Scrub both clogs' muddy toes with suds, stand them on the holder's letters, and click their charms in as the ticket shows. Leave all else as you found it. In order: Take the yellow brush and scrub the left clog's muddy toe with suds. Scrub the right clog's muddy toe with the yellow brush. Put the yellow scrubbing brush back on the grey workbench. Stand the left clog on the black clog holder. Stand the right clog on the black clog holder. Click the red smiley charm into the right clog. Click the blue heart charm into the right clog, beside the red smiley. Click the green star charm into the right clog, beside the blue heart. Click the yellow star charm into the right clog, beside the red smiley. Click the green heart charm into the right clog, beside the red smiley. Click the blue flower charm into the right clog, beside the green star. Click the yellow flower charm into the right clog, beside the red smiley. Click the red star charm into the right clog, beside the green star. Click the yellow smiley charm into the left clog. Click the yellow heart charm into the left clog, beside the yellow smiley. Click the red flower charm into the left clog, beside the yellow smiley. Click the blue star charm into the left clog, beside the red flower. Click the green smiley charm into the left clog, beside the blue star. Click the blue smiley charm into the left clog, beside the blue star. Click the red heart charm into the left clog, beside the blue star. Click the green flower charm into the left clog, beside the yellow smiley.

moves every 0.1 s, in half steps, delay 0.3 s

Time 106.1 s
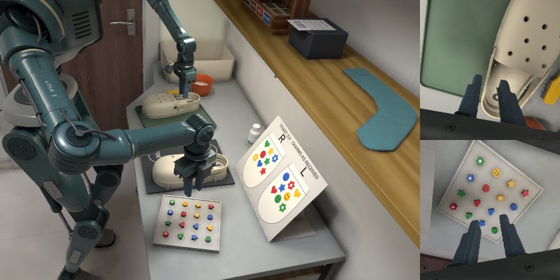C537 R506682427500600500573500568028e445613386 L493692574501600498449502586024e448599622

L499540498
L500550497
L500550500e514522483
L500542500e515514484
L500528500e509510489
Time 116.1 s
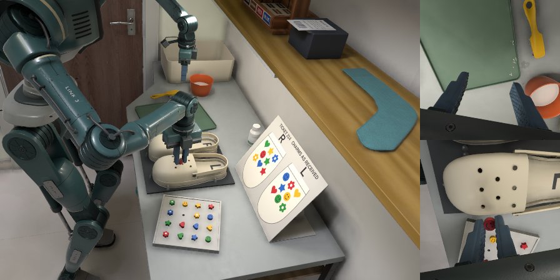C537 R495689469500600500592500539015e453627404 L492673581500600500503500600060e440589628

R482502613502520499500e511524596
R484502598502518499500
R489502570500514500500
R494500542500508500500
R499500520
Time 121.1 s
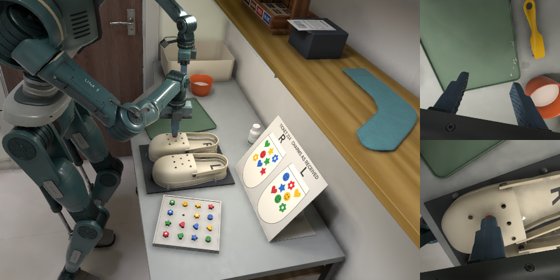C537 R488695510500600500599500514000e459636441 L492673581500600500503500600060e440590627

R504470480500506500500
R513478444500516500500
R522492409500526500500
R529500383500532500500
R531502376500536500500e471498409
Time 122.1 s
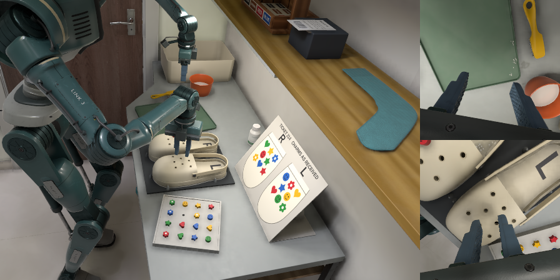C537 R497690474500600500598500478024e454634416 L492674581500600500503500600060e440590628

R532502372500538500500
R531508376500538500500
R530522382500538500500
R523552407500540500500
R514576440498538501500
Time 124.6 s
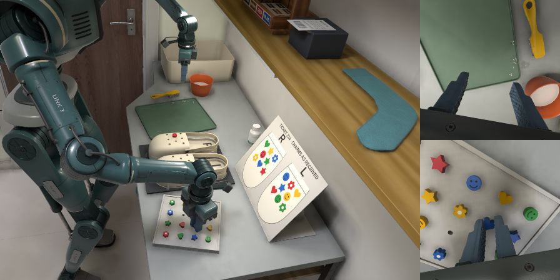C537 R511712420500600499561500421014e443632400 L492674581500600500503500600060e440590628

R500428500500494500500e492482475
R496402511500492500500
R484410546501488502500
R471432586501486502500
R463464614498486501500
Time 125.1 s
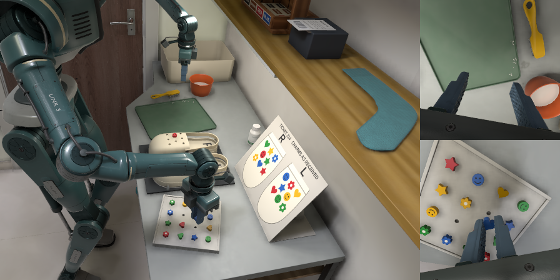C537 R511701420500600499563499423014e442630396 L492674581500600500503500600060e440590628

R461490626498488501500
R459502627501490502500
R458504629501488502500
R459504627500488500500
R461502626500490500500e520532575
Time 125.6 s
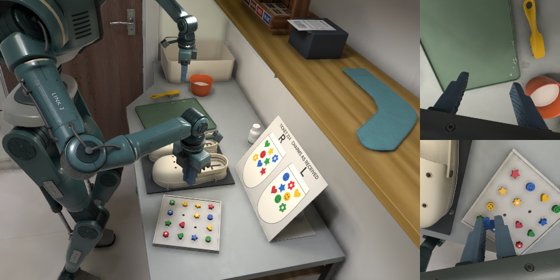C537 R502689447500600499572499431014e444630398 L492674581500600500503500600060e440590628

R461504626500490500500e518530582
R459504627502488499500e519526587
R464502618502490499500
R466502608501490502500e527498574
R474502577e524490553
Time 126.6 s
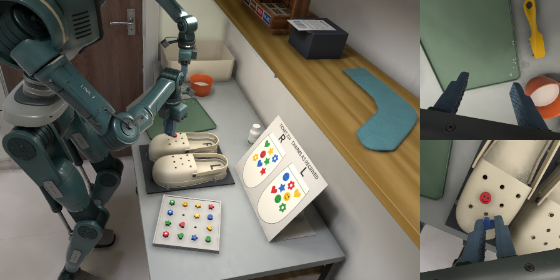C537 R483690504500600499583500444014e455639435 L492674581500600500503500600060e440590628

R500500500
R500502500
R498512501
R498524501
R500524500
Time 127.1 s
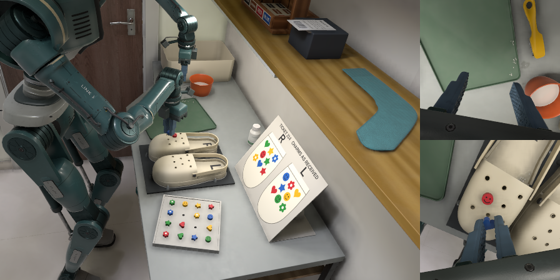C537 R483690504500600499583500444014e455639435 L492674581500600500503500600060e440590628

R500520500
R500518500
R500514500
hold
R500504500
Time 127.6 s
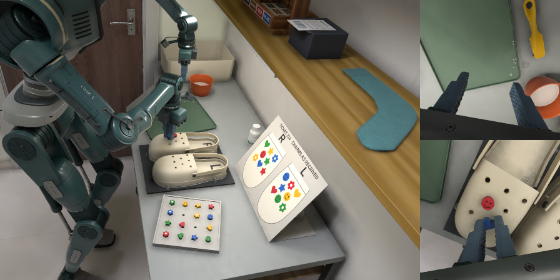C537 R483696504500600499583500444014e454640436 L492674581500600500503500600060e440590628

hold
hold
R500504500500500500510
R500504500500500500506
hold
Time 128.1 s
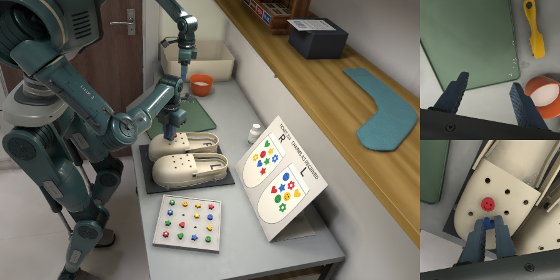C537 R483696504500600499583500444014e454640436 L492674581500600500503500600060e440590628

hold
R498490501
R498476501
R498474501
R497490500
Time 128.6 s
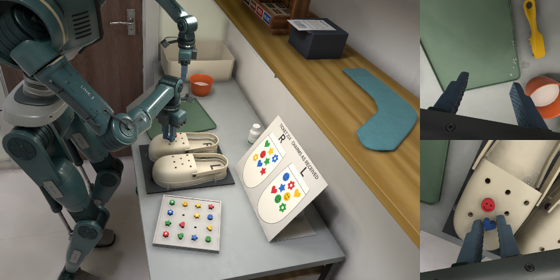C537 R483697504500600499583500444020e454640436 L492674581500600500503500600060e440590628

hold
R500504500501500502480
hold
R500500500500500500500
hold
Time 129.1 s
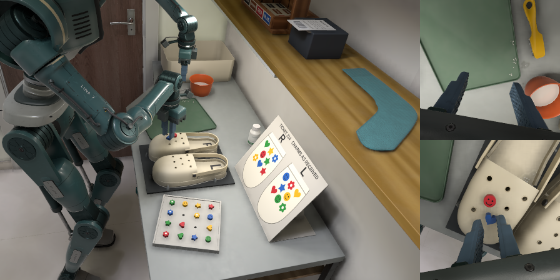C537 R483693505500600500583500444020e455639435 L492674581500600500503500600060e440590628

hold
hold
R500502500
R500512500
R500524500
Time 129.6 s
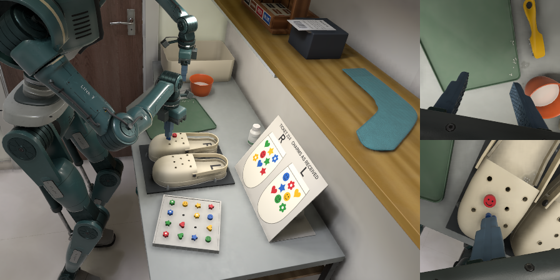C537 R483693505500600500583500444000e455639435 L492674581500600500503500600060e440590628

R500530500
R499538498
R499540498
R499540498
hold
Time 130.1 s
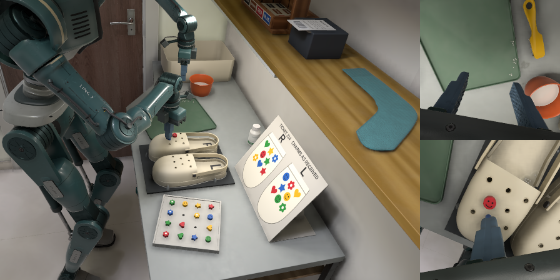C537 R483695505500600500583500444000e454640436 L492673581500600500503500600060e440589628

hold
R500516500
R500496497501500502526
R500480494500498500500
R500472484500494500500
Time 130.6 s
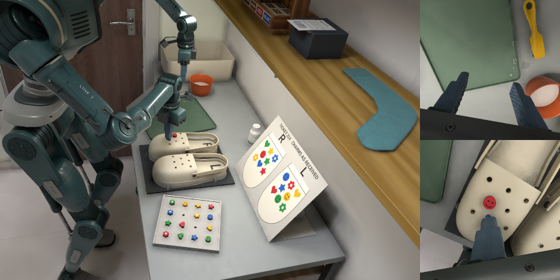C537 R483695505500600500583500444000e454640436 L492674581500600500503500600060e440590627

R504480452502482499500
R508492417500468500500e490486421
R508498393500458500500e483480404
R507500383500452500500
R511500377500450500500
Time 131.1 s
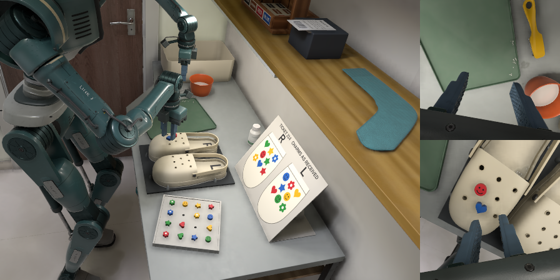C537 R483691497500600500588500453026e455638430 L492674581500600500503500600060e440590628

R509500379500452500500
R509500376498452501500
R509500376498452501500
R509502379500450500500
R509504379500450500500
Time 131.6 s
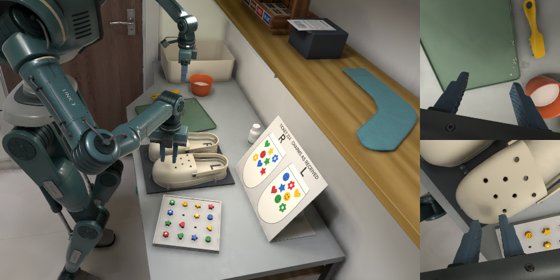C537 R486690464500600500600500496026e450629403 L492674581500600500503500600060e440590628

R510514380498448501500
R510530389498444501500
R506554418500444500500
R504572452500452500500
R501564480500466500500
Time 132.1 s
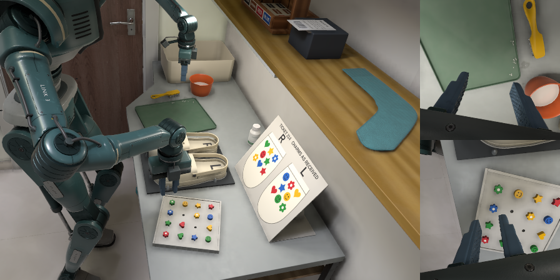C537 R489693431500600499591501542026e438616383 L492674581500600500503500600060e440590628

R499542496500480500500
R500520500499490498500
hold
hold
hold
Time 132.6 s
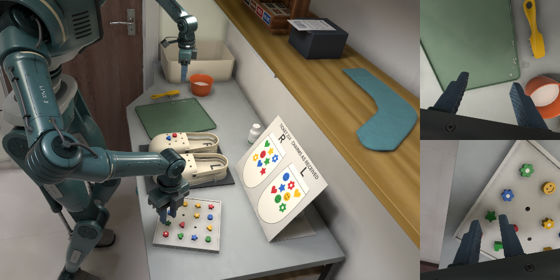C537 R489707422500600500572500570026e436617382 L492674581500600500503500600060e440590628

R500512500500502500500
R500524500
R500526500
R500518500
R500510500
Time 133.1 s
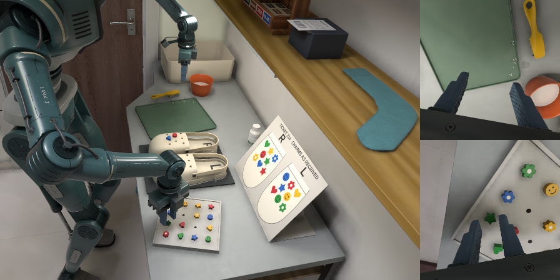C537 R489709422500600499572500570026e436618383 L492674581500600500503500600060e440590628

R500504500500500500474
hold
hold
hold
R500498500
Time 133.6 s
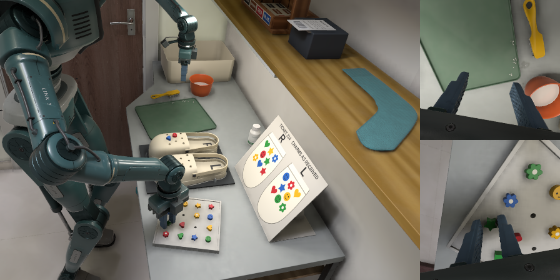C537 R489712422500600499572500570018e437620385 L492674581500600500503500600060e440590628

R500486500
R500466500
R500436500
R501412507
R500410540501498502500
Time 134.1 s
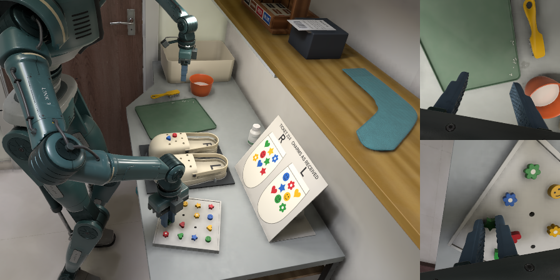C537 R489710422500600499572500570017e437619384 L492674581500600500503500600060e440590628

R499424575501496502500
R501456602
R502486619498498501500
R502500628
R502502625500498500500
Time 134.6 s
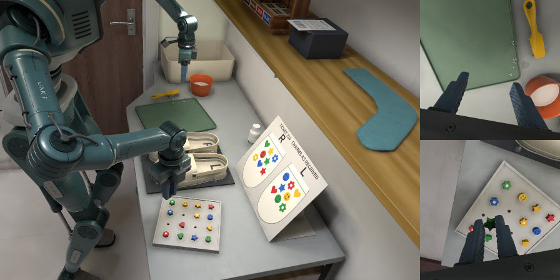C537 R490689433500600500571500571017e438613381 L492674581500600500503500600060e440590628

R500504626502498499500
R500504626502498499500
R500504626
R501502623500498500500
R503502616
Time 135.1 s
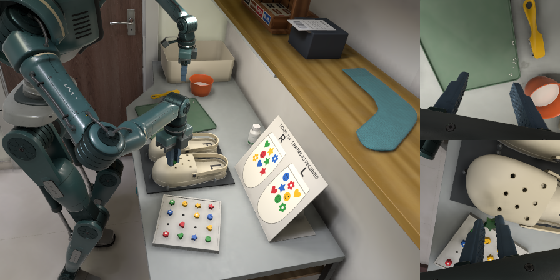C537 R490689468500600500570500572017e453623400 L492674581500600500503500600060e440590628

R502502604502498499500
R500502574502498499500
R499500545
R500500521
hold
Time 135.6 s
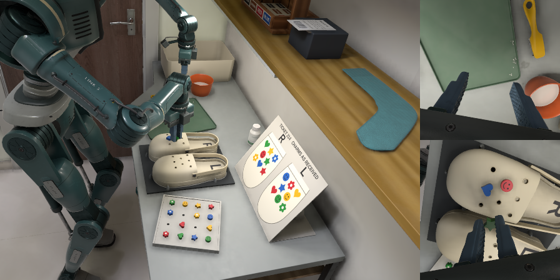C537 R490690499500600500568500573017e463628427 L492674581500600500503500600060e440590628

hold
hold
hold
R499512498
R499524498
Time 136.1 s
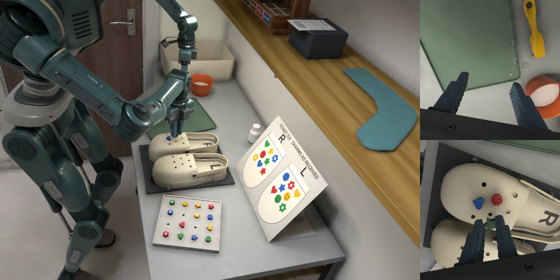C537 R490690503500600500568500573017e464628433 L492674581500600500503500600060e440590628

R500526500
R500520500
R500516500e493510504
R500514500e493510504
R500508500
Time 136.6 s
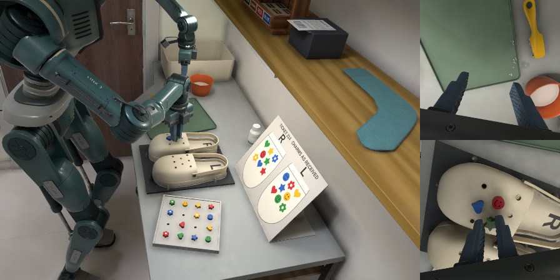C537 R490694502500600500568500573017e464629433 L492674581500600500503500600060e440590628

hold
hold
R500504500498500501510
R500504500500500500505
hold
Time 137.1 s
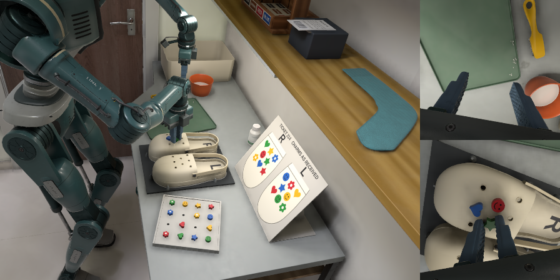C537 R490696503500600500568500573017e463631434 L492674581500600500503500600060e440589628

hold
R500490500
R501476502
R503476500
hold
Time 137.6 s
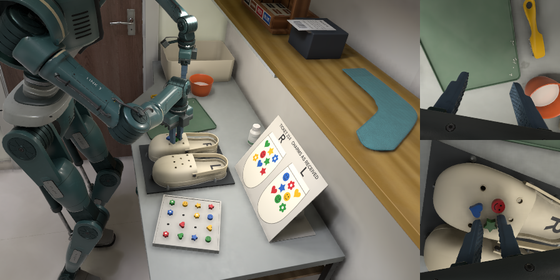C537 R490697503500600500568500573022e462631434 L492674581500600500503500600060e440590628

R500500500
R500502500498500501479
hold
hold
hold
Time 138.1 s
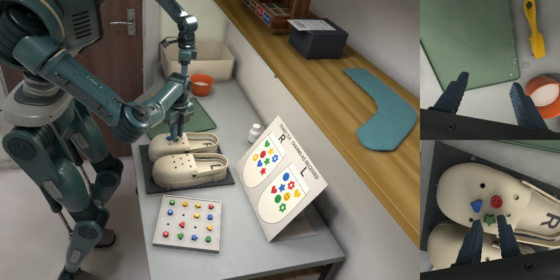C537 R490693503500600500568500573021e463630433 L492674581500600500503500600060e440590628

R500502500
R500514500
R500526500
R500528500
R500538500
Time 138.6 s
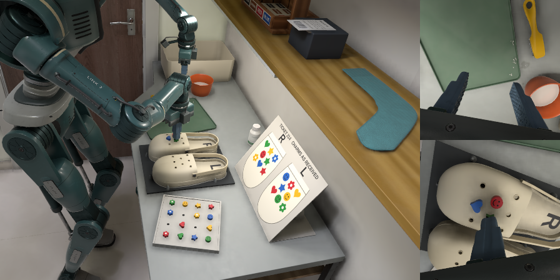C537 R490694503500600499568501573000e464630434 L492674581500600500503500600060e440590628

R500540500
hold
R500540500501500502500
hold
hold
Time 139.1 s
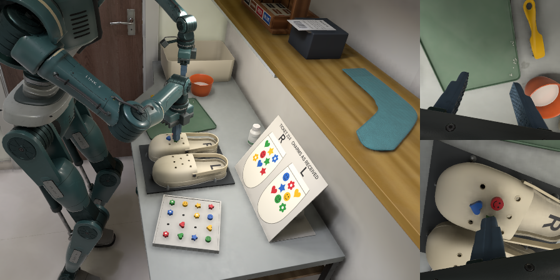C537 R490695503500600499568501573000e463630434 L492673581501600500503500600060e440589627

R500516500
R500496500502500499526
R502482496502502499500
R505472485502508499500
R516478454500524500500
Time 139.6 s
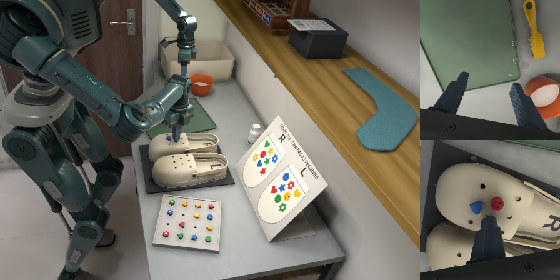C537 R490695503499600499568501573000e463630434 L492674581500600500503500600060e440590628

R527492421500540500500e483500441
R536498398500552500500e474502427
R538500388500556500500
R541500385500560500500
R541502385500560500500
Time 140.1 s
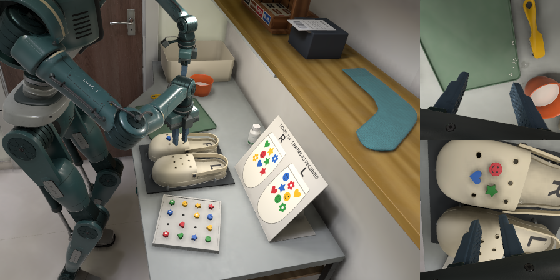C537 R494691493500600500580500561026e462629425 L492674581500600500503500600060e440590628

R541502385500560500500
R540504387500558500500
R536518398500560500500
R531536413500562500500
R522556439499558498500
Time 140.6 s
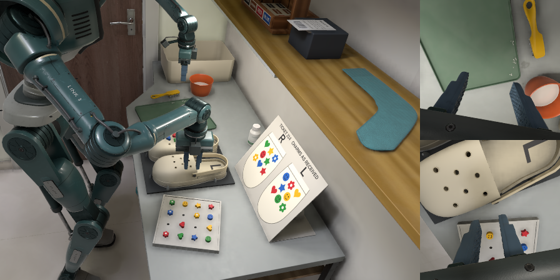C537 R506691459500600500600500503026e455626407 L492674581500600500503500600060e440590628

R513568465499550498500
R507558486500534500500
R502538499500520500500
R500520500499510498500
hold
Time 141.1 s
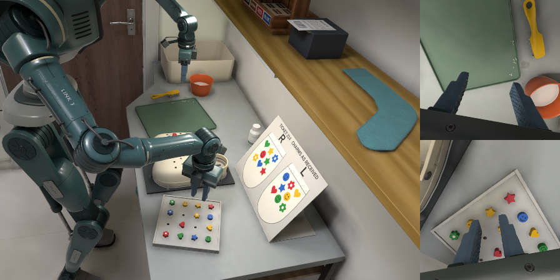C537 R512704441499600500588500453026e450628403 L492674581500600500503500600060e440590628

hold
hold
R500512500
R500524500498500501500
R498526501
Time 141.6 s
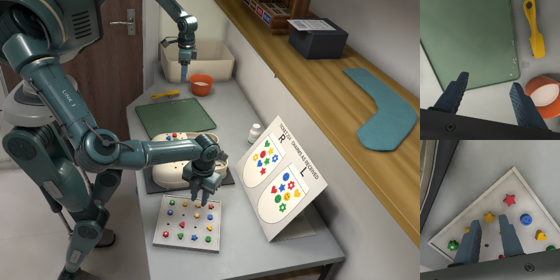C537 R512707441500600500585500447026e450630405 L492674581500600500503500600060e440590628

R501518502
R500510500
R500504500500500500474
hold
hold
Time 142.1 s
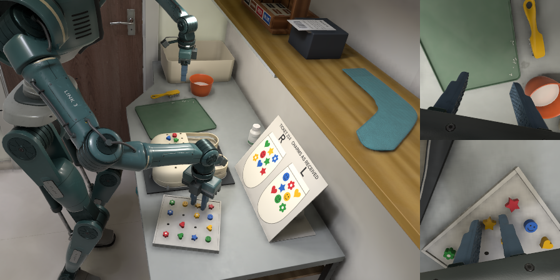C537 R512712441499600499585500447026e451632407 L492674581500600500503500600060e440590628

hold
R500498500
R500484500
R502466499500502500500
R500434500500510500500
